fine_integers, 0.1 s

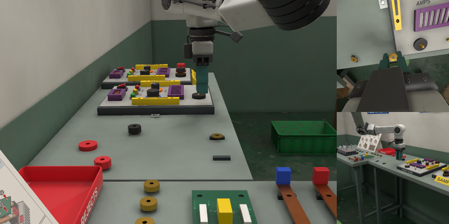R 619 -113 79, -1 0 -100, -6 -100 0, 25. Base. Camera 734 823 310, -3 -95 -30, -100 3 -3
61882,-11270,7873,-31388,1018,93,2490,0,0,0

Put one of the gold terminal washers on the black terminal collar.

61927,-17459,7835,-31411,1034,9,1940,4,-1,0
